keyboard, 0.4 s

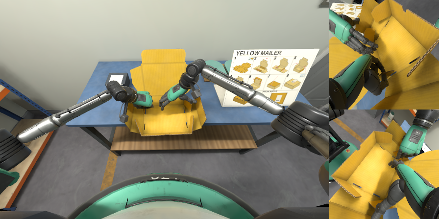R 72 479 354, 29 96 1, -96 29 -2, 96, tips 15 -36 106, 22 130 107, 4 131 108, -12 131 105, -31 125 84. L -109 512 373, -20 92 33, -97 -14 -18, 0, tips 17 -37 105, 19 -52 107, 6 -45 62, -10 -42 56, -22 -41 51. Base. Head -1 52. Camera 564, 0 82 58, 100 0 0

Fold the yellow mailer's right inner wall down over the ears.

R> d32 r35 w2 j6 index -1 0 0 L> thumb 2 0 0 index 0 0 1
